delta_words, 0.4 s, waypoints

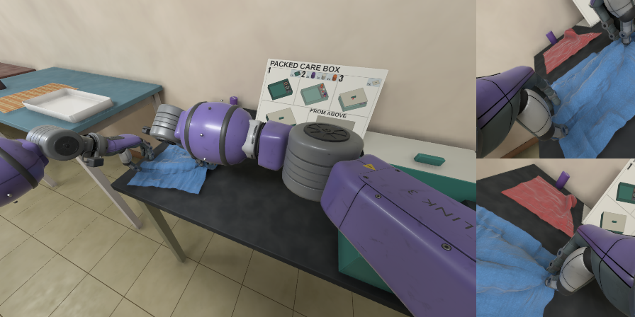R -113 388 418, 0 100 0, 40 0 92, 0, tips 16 32 124, 23 45 124, 4 46 125, -12 47 122. L -311 392 414, 9 98 17, -40 19 -90, 35, tips 15 -21 125, 21 -71 126, 4 -71 125, -12 -72 121. Base. Head 0 42. Camera 441, 0 67 74, 100 0 0

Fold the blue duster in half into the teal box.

R near 1 tipaway 0t501518494i497492496m500496497r500501500 L right 16 up 1 away 34 tipnear 7 tipleft 3 close 1t500499500i500500500m500500500r500500500 B500500500 E500499
